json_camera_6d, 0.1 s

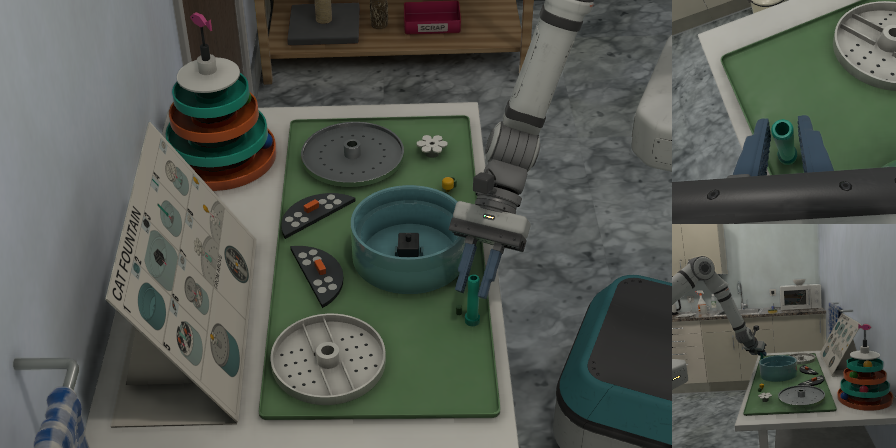R 207 96 1692, -29 95 -11, -91 -23 35, 25. Camera 1241, -5 -77 -64
{"arm": {"position": [0.207, 0.096, 1.692], "rotation": [-0.307, -0.203, -0.930, -0.907, -0.233, 0.351], "gripper": 0.025}}

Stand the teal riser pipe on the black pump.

{"arm": {"position": [0.207, 0.096, 1.692], "rotation": [-0.309, -0.203, -0.929, -0.907, -0.233, 0.352], "gripper": 0.000}}
